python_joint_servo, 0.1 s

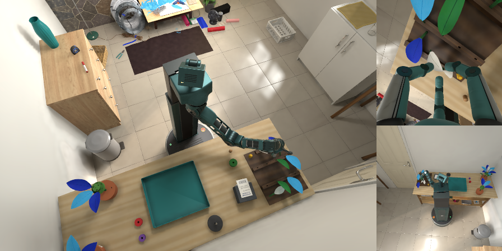R joints -33 49 87 39 -99 144, 495 377 155, 2 18 -98, -3 -98 -18, 28, tips 0 -22 152, 20 11 152, -20 11 153. Torso joints 556. Base. Camera 614 -299 1478, -37 17 -92, 43 90 -1
arm.servo_j([-0.579, 0.861, 1.524, 0.679, -1.727, 2.522])
arm.gripper.move(0.028)
arm.move_thumb(0.000, -0.022, 0.152)
arm.move_index(0.020, 0.011, 0.152)
arm.move_middle(-0.020, 0.011, 0.153)
torso.move(0.556)
base.move(0.000, 0.000, 0.000)

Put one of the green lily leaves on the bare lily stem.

arm.servo_j([-0.613, 0.833, 1.492, 0.673, -1.656, 2.516])
arm.move_index(0.019, 0.011, 0.152)
arm.move_middle(-0.019, 0.011, 0.152)
